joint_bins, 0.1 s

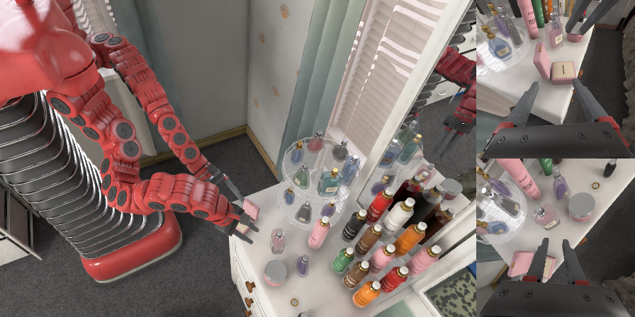R joints 47 12 32 24 -107 32 24, 412 -651 855, 47 -27 -84, -81 -52 -28, 28. L joints -23 31 -30 -9 89 3 103, 421 -515 805, 31 -77 -55, -92 -38 1, 70. Torso joints 581. Camera 194 -988 1726, 29 55 -78, 88 -47 -1

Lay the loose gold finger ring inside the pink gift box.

131 130 122 124 116 126 103 89 135 128 128 129 127 127 128 224 129
